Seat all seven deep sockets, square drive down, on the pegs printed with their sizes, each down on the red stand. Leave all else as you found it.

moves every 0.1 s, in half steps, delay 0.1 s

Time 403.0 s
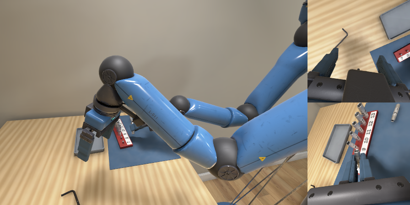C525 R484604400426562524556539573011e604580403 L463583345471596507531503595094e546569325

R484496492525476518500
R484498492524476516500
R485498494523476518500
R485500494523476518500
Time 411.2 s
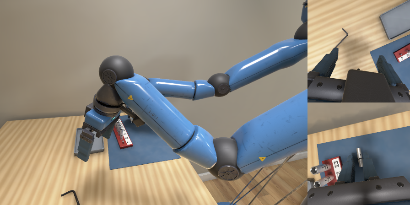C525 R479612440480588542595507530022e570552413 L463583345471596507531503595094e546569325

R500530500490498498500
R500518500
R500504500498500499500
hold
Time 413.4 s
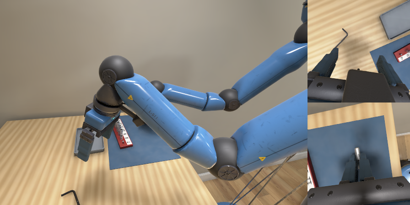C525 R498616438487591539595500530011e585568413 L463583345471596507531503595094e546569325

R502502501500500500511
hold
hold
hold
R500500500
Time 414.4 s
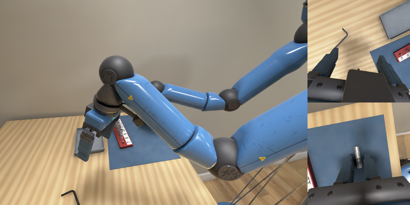C525 R498616438488592537595500530026e585568413 L463583345471596507531503595094e546569325

R500484500468500490500
R501482498464500488500
R501482496464500488500
R501486496464500488500
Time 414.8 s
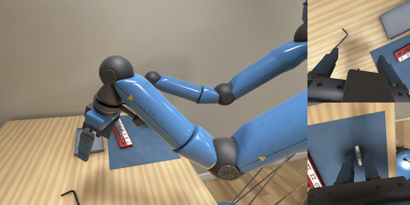C525 R498614437495599515595500530026e580563419 L463583345471596507531503595094e546569325

R501490498466500489500
R503496499471500491500
R503500499479500494500
R500500500488500498500
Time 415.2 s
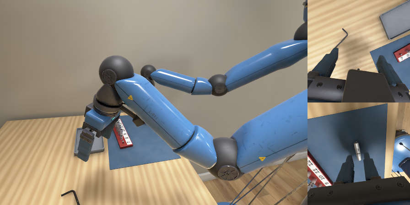C525 R499612437503599490595500530026e575556426 L463583345471596507531503595094e546569325

hold
hold
hold
R500510500493502497500
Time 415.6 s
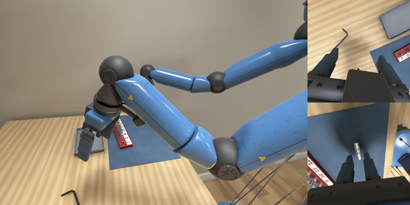C525 R498612437505599485595500530026e574554428 L463583345471596507531503595094e546569325

R500522500485502494500
R499528502487500495500
R499526502493500497500
R500516500496500499500
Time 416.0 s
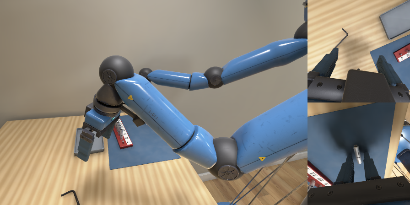C525 R498617437508597477595499530026e571550430 L463583345471596507531503595094e546569325

hold
R501498498499500502500
R503498499499500502474
R500500500
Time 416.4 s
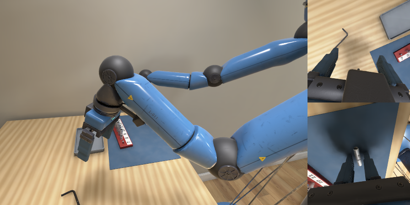C525 R499618437508597475595500530026e570548431 L463583345471596507531503595094e546569325

hold
R500500500
hold
hold
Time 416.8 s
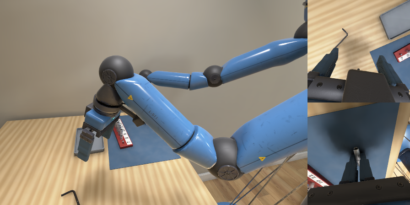C525 R498618437508597475595500530011e570548431 L463583345471596507531503595094e546569325

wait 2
R497486497505496504500
R497476492509492510500
R497476486512488518500
R496480481515484523500
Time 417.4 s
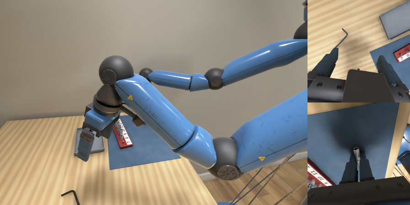C525 R498615436505598479594503533011e573552429 L463584345471596507531503595094e546569325

R495482479517482524500
R492484476518480524500
R491486473518480526500
R490488470518482526500
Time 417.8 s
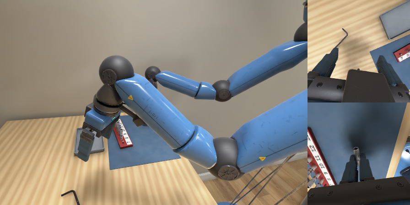C525 R496611432489599491588514546011e581563423 L463583345471596507531503595094e546569325

R489488468518482524500
R488486465518482524500
R486488464518482526500
R487490463518480526500
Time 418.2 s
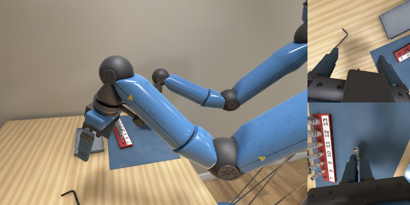C525 R494608425470596502576523560011e589571416 L463583345471596507531503595094e546569325

R487490463518480524500
R485492460518482526500
R484492459518482526500
R484492459518482526500
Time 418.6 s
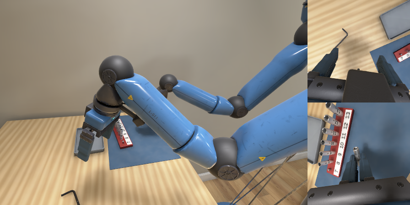C525 R491606416452587509562527574011e596576411 L463583345471596507531503595094e546569325

R485494460518482526500
R485496460518480526500
R483494461518480526500
R482496463518482526500
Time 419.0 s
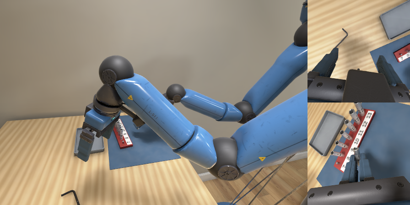C525 R487605407434575512545526585011e603580408 L463583345471596507531503595094e546569325

R484498464518482526500
R484500464518480524500
R483500467518480524500
R484502470518482526500
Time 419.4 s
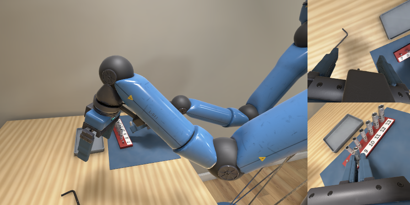C525 R483605399420559511527520594011e608582406 L463583345471596507531503595094e546569325

R485502473518482526500
R486502475518480526500
R485502479518480526500
R485504483516482525500
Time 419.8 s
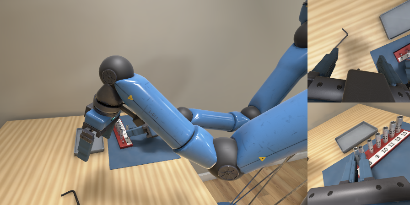C525 R479605393409541505511510599011e611583405 L463583345471596507531503595094e546569325

R484508487514486520500
R482512491509490514500
R490506494504494506500
hold
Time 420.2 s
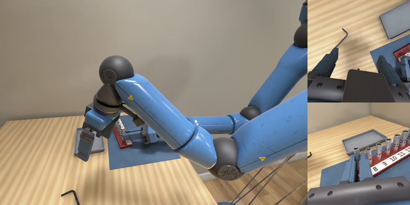C525 R476607390404526499499500600011e611583405 L463583345471596507531503595094e546569325

R502500501500500500500
hold
hold
hold
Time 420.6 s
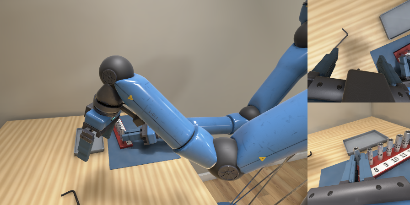C525 R475607390403526498498500600011e610583405 L463583345471596507531503595094e546569325

hold
R500500500500498500500
R498502499500494500500
R497504501500494500500
R499504502
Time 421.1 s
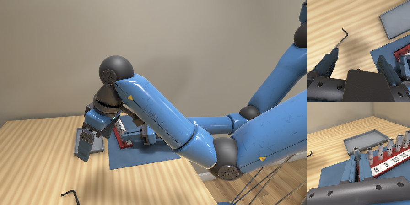C525 R475608390404526496496500600011e610583406 L463583345471596507531503595094e546569325

R502506501
R503506499
R501508498
R500510500
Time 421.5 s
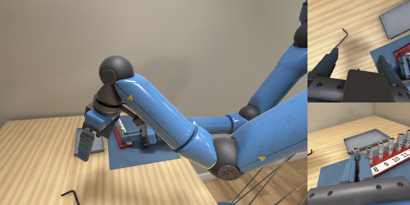C525 R475609390404526495495500600011e610583406 L463583345471596507531503595094e546569325

hold
hold
R500500500
hold
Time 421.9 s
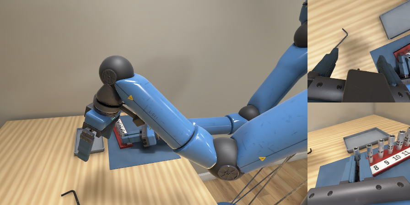C525 R475610390404526495495500600011e610583406 L463583345471596507531503595094e546569325

hold
R500500500
R500504500
R500506500
R500506500
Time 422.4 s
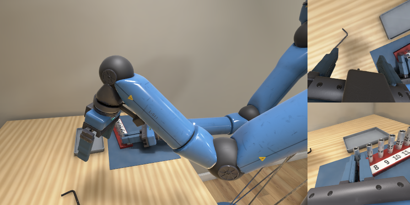C525 R475611390404526495495500600011e610583406 L463583345471596507531503595094e546569325

R500504500500500500510
R500502500500500500508
hold
hold
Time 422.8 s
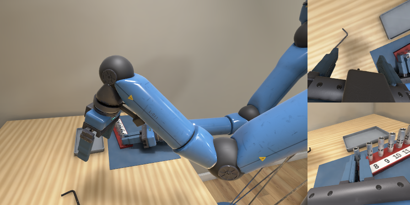C525 R475612390404526495495500600011e609582406 L463583345471596507531503595094e546569325

hold
hold
hold
hold
R521494502
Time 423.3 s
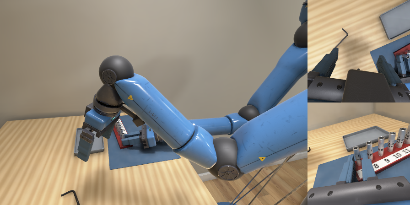C525 R475612390404526495495500600019e609582406 L463583345471596507531503595094e546569325

R542486501500500500531
R561474502
R569456505
R564440506
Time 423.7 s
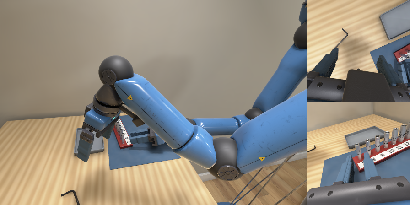C525 R485608390404526495495500600033e618586407 L463584345471596507531502595094e546569325

R551430502
R530436501
R513450501
R504474501
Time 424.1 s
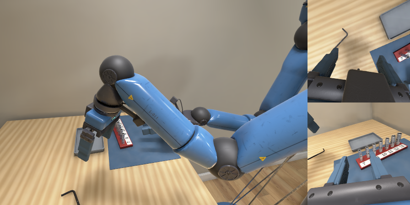C525 R495594391404526495495500600050e629588409 L463583345471596507531503595094e546569325

R502492501
hold
hold
hold
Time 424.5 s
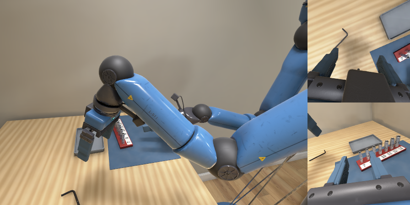C525 R495592391404526495495500600050e630588409 L463583345471596507531503595094e546569325

hold
hold
hold
hold
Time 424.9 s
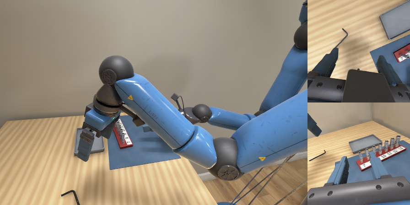C525 R495592391404526495495500600050e630588409 L463583345471596507531503595094e546569325

done
